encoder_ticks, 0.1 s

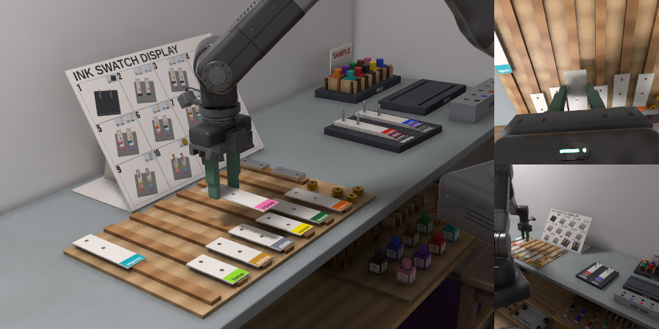R joints -64 51 82 0 47 43, 349 452 92, 0 1 -100, 36 -93 -1, 39. Torso joints 466. Base. Camera -626 911 566, 82 -43 -37, -48 -88 -4
1317,2623,2985,2052,2578,2534,39,466,0,0,2048

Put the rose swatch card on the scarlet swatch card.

1377,2606,3026,2051,2561,2482,29,466,0,0,2048
